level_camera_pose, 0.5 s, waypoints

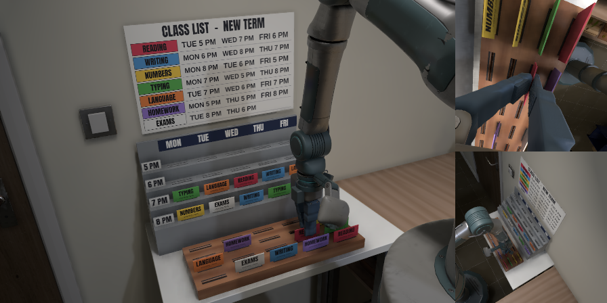R 180 561 762, 1 100 -1, 34 -1 -94, 1. Camera 591, -3 39 92, 100 7 0
R545640441501600499534499406001

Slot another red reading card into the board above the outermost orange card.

R545620451501600499534499406000
